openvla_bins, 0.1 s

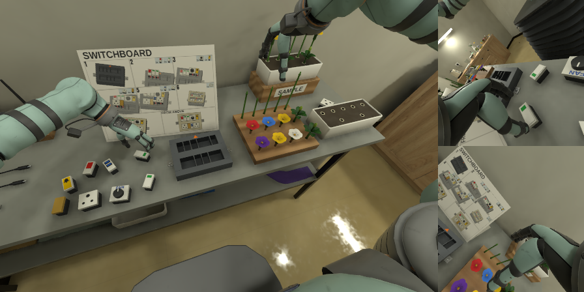R 126 -192 428, -4 59 80, -30 -77 56, 81, tips 13 -10 103, 18 89 104, 3 90 105. L -259 3 582, -3 58 81, -99 -14 6, 57, tips 12 -5 104, 18 -74 105, 3 -74 105. Base. Camera 552, 4 -59 -80

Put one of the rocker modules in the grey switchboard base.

128 128 128 128 128 128 255 128 128 128 128 128 128 128 128 128 128 129 130 128 129 130 181 128 128 128 128 128 128 128 128 128 128 128 128
